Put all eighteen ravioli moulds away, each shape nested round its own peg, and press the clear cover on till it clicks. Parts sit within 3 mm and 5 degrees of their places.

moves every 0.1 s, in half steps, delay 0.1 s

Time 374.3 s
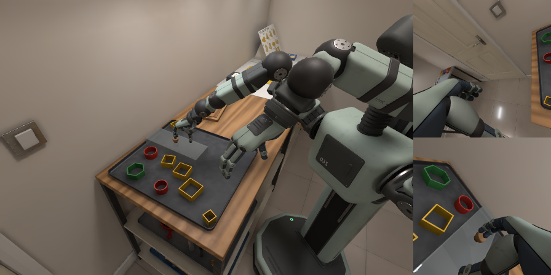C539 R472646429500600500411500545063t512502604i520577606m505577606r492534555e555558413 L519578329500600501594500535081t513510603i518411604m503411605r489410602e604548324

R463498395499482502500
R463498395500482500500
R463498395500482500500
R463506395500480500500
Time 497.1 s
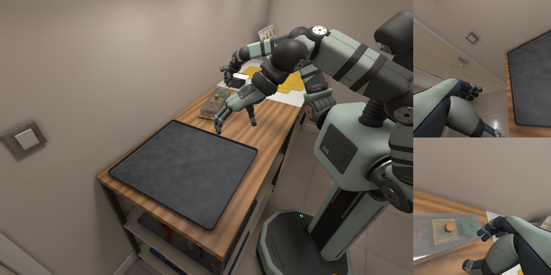C539 R530627533499600500479500598044t512511604i520568605m505568605r492534555e592553474 L518578363500600501599500514081t513510603i518411604m503411605r489410602e600548340

hold
hold
hold
hold
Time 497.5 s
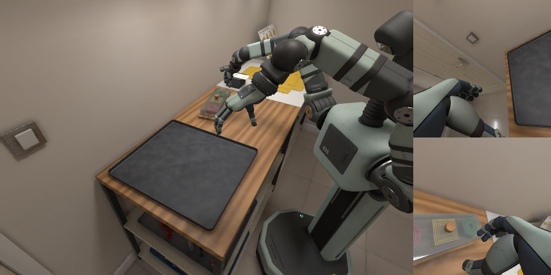C539 R530627533499600500479500598044t512511604i520568605m505568605r492534555e592553474 L518578363500600501599500514081t513510603i518411604m503411605r489410602e600548340

done
